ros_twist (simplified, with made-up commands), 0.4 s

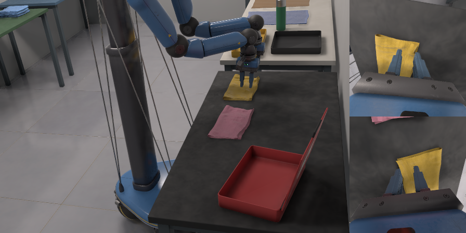R 449 65 75, -8 -1 -100, -100 -4 8, 30. L 437 270 73, -8 0 -100, 100 4 -8, 30. Base. Camera 886 -1685 923, -37 80 -48, 93 36 -11

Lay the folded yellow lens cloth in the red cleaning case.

right_twist: {linear: {x: -0.190, y: 0.000, z: 0.019}, angular: {x: 0.00, y: -0.16, z: 0.00}}
right_gripper: {position: 0.030}
left_twist: {linear: {x: -0.181, y: -0.013, z: 0.020}, angular: {x: 0.00, y: -0.16, z: 0.00}}
left_gripper: {position: 0.033}
cmd_vel: {linear: {x: 0.000, y: 0.000}, angular: {z: 0.000}}
